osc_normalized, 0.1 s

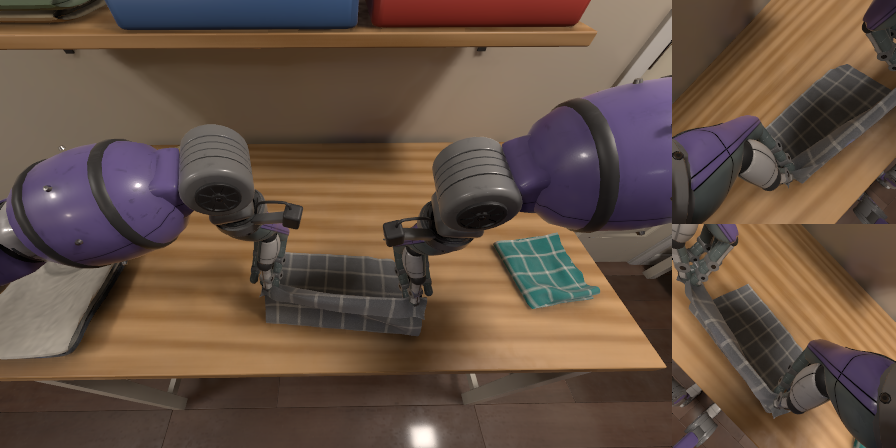R 342 -118 910, -49 -11 -87, 85 18 -50, 0, tips 15 39 125, 21 53 126, 4 51 127, -13 47 122. L 364 107 910, -49 10 -87, -85 18 50, 0, tips 14 -42 124, 22 -52 126, 4 -49 124, -13 -47 122. Base. Head 0 52. Camera 159 0 1315, 62 0 -78, 0 -100 0

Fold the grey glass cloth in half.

[0.019, -0.003, -0.006, 0.000, 0.000, 0.000, 0.99, 0.000, 0.000, 0.000, 0.000, 0.000, 0.000, 0.000, 0.000, 0.000, 0.000, 0.000, 0.000, 0.019, -0.003, -0.006, 0.000, 0.000, 0.000, 1.00, 0.000, 0.000, 0.000, 0.000, 0.000, 0.000, 0.000, 0.000, 0.000, 0.000, 0.000, 0.000, 0.000, 0.000, 0.000, 0.000, 0.000]
